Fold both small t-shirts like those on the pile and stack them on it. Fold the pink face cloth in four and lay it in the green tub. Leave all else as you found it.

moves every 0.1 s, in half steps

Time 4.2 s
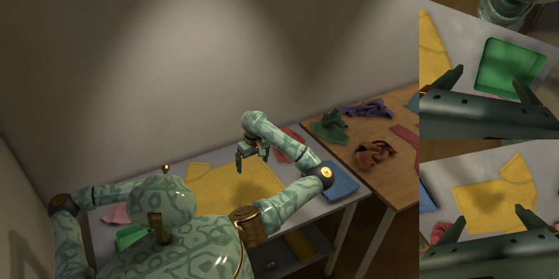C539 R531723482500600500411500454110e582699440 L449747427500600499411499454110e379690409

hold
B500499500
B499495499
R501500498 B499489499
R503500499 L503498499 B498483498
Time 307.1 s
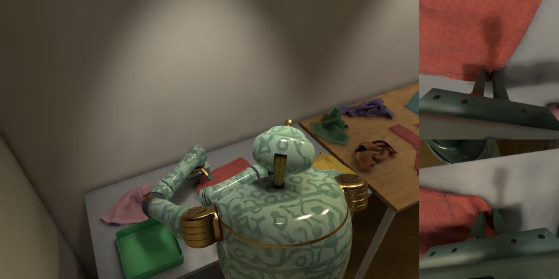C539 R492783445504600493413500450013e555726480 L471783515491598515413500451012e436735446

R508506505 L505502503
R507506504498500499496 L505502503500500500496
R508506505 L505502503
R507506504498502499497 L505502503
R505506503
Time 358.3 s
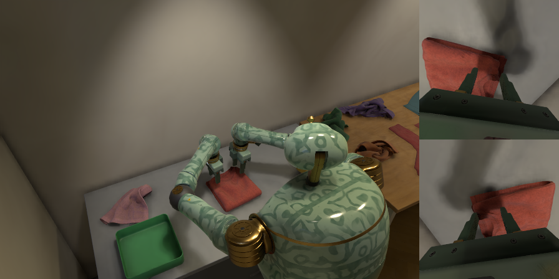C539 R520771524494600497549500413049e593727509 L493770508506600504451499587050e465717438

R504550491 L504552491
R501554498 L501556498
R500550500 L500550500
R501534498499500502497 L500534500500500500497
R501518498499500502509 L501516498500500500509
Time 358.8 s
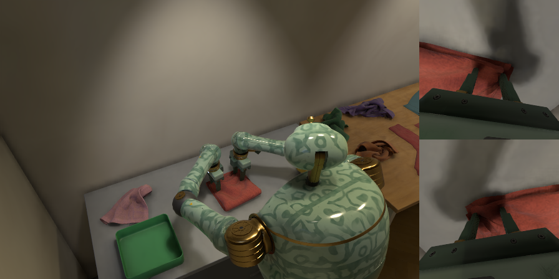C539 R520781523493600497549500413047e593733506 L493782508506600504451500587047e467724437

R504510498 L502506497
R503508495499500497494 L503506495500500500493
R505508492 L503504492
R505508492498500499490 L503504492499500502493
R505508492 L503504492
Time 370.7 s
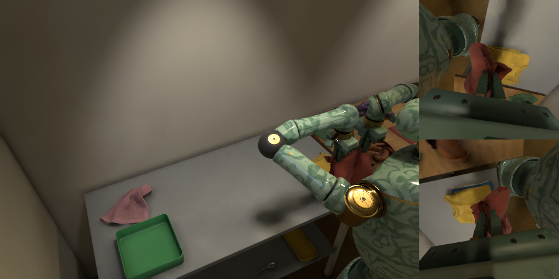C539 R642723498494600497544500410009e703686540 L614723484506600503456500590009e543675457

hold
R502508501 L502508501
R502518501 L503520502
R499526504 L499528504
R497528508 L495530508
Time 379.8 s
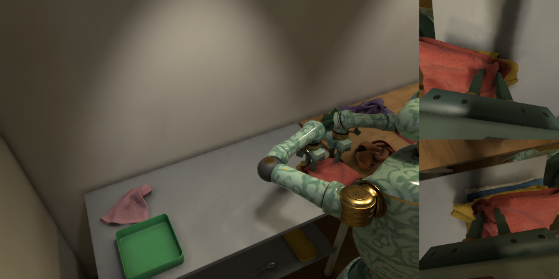C539 R629763527496600491545494411027e702723538 L601763513509600498456506589027e545710463

R496500509502500501509 L496500509502500501509
R495500508 L496500509502500501500
R495500508502500501508 L496500509502500501508
R495500508 L495500508502500501500
R496500509503500499509 L496500509502500501509
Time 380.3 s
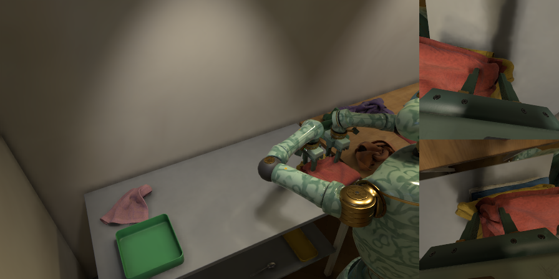C539 R628763529496600492544495410053e701724537 L600763516508600499456505589053e545710464

R496500509 L497500508502500501500
R496500509502500501500 L497500508502500501500
R496496507 L496496507
R498492503502500501500 L497492505
R499480502 L499480502
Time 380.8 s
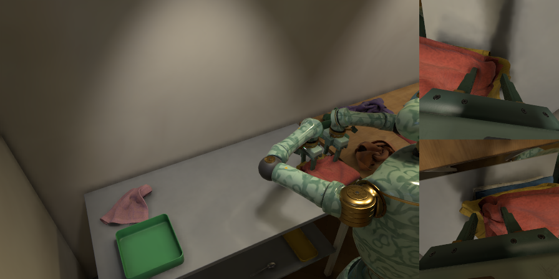C539 R627762531495600494544496410053e700723537 L599762518508600499456504589053e546710464

R499468502500500500503 L500468500503500499503
R497446501502500501500e495466508 L498444499
R497426498503500502500e492450512 L497426498503500502500
R496410495506500502500e491434513 L495410497505500503500
R496412495 L494412494
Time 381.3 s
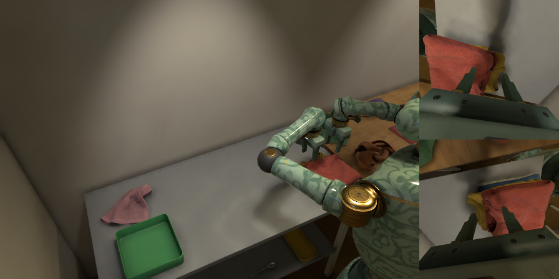C539 R626745531494600497544500410056e699712540 L598745517506600503455500590056e545700464

R495444497502500501500 L496442495502500501500
L498478499
R500498500
L500500500
hold
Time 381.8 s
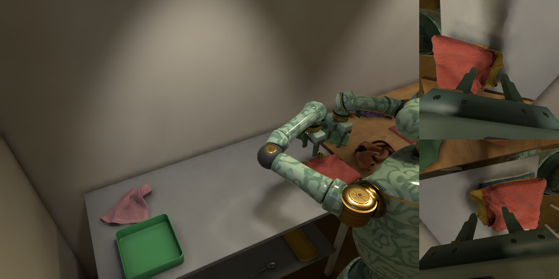C539 R626740531494600497544500410056e698706541 L598740517506600503455500590056e544694464

hold
L501500498
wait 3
B501503500
B502511501
B504523502
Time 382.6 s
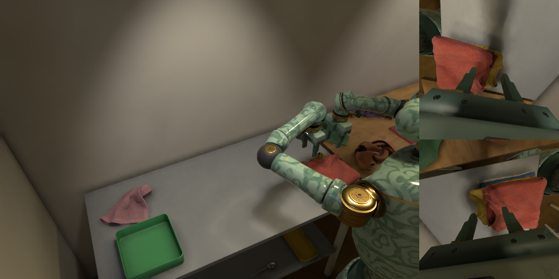C539 R624740531493600497544500410056e696706540 L597740517506600503455500590056e542694463

L495500497 B506535504
B508546505
B510554505
B511560505
B511564506
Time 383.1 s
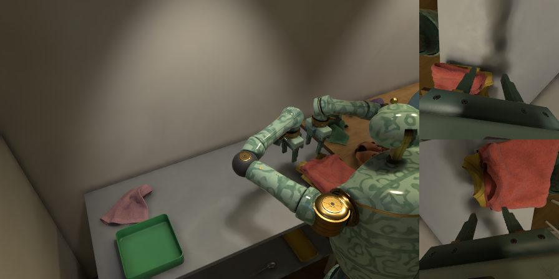C539 R599740523494600497546500411056e671706534 L571740509506600503454500589056e518694454

B512567507
B512565507
B511563506
B510557505
B509549505
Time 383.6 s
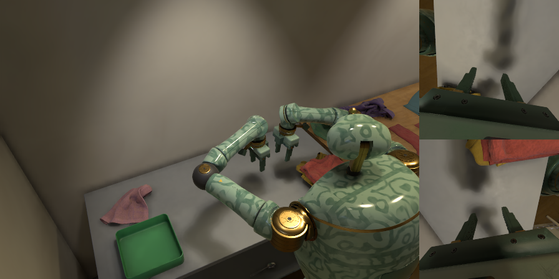C539 R563740512494600496548500412056e636706524 L536740497506600503452500588056e485695441

B507540504
B505529503
B503516501
hold
hold
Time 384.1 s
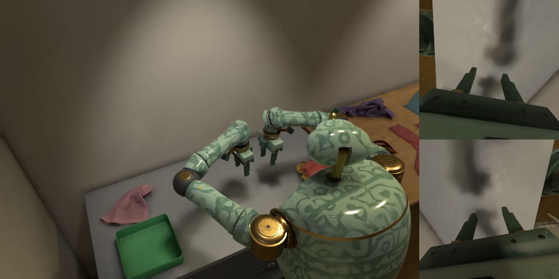C539 R550740507494600496549500413056e622706520 L523740492506600503451500587056e472695436

hold
hold
hold
hold
hold
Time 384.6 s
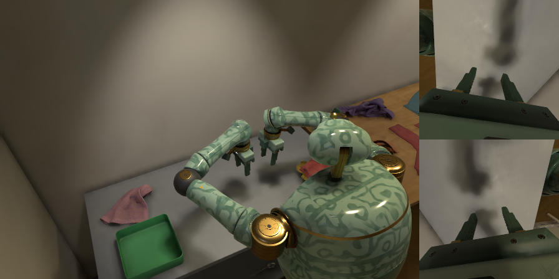C539 R550740507494600496549500413056e622706521 L523740492506600503451500587056e472695436

B500502500
B502507501
B504516502
B507526502
B509535503
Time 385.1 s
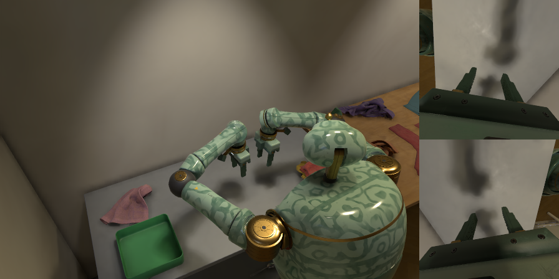C539 R544740506494600496549500413056e616706519 L517740490506600503451500587056e466694434

B511543504
B512551504
B513557504
B515562505
B516566506
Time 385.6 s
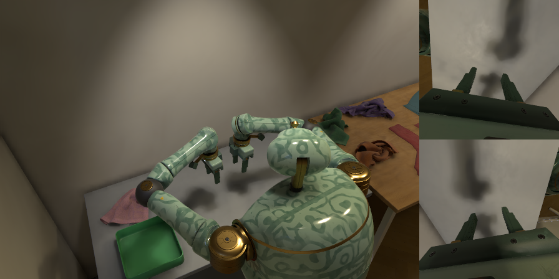C539 R516740497494600496550500414056e587706512 L489740481506600504450500586056e439694424

B517569506
B517570506
B517570506
B516568506
B516565506
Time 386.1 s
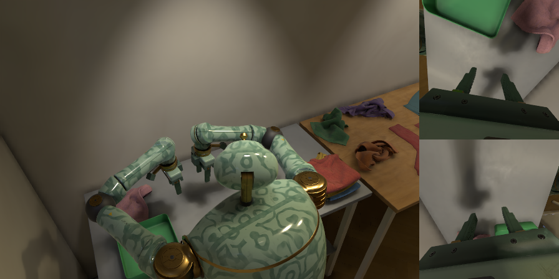C539 R477740485494600496552500415056e548706502 L451740469506600504448500585056e402694411

B515562506
B514558505
B512551504
B510543504
B509535503
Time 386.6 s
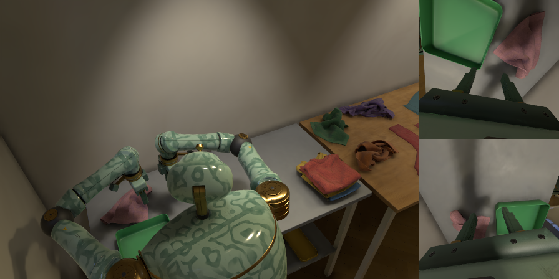C539 R447740475494600496554500416056e518706493 L421740458506600504446500584056e374695400

B507526502
B504517501
B502508501
hold
hold
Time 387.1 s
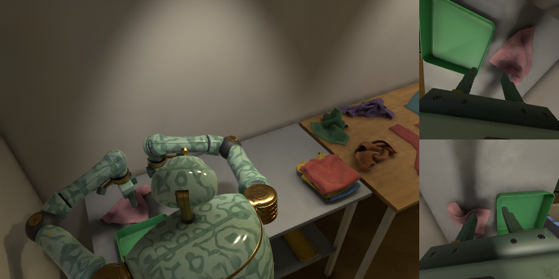C539 R439740473494600496554500416056e510706490 L413740456506600504446500584056e366695396

hold
hold
R492510497501508498497 L489508502500504500497
R484524499501514498500 L477518506500508500500
R475532498501518498500 L465528510500510500500
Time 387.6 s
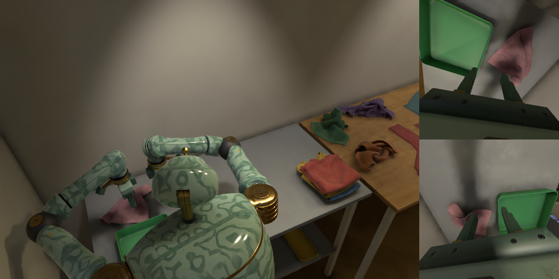C539 R438742473495600497550500413053e508707490 L411742456506600503448500586053e365696396

R472534496501518498497 L460530510502510501496
R470538495501518498500 L457532510502510501500
R468540494501518498500 L456534512502510501500
R464544493501518498500 L453536513500510500500
R462546492501518498496 L452538511500510500496
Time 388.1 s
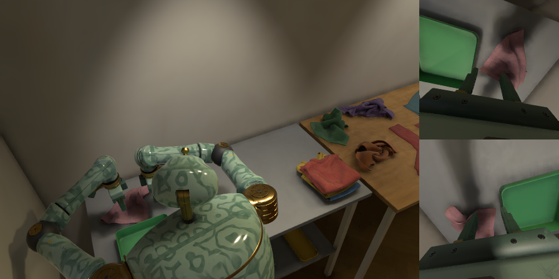C539 R429753472497600498535499406050e501712487 L400751460506600503456500590049e364704393

R463546490501518498500 L450538510502510501500
R464546489501518498500e466532475 L453538510502510501500
R466544490501518498500 L456534509502510501500
R469542489501518498496 L460530507502510501496
R472540491501516498500 L463528505502510501500
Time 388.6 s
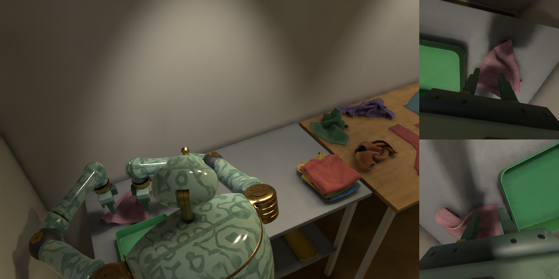C539 R420765469499600499519499402042e492719480 L388760463507600503465499594041e363712391

R475538491501516498500 L471524505502510501500
R481534492503518499500 L483512503
R486534493503518499500 L496504499499502502500
R493536496
R498538499
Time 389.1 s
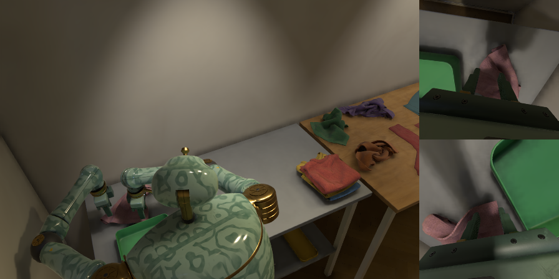C539 R415775468500600500505500400042e487723476 L383764463506600503469499595041e363714391

R501542498
R499540497
R501528498
R500512500
R501504503500502500497
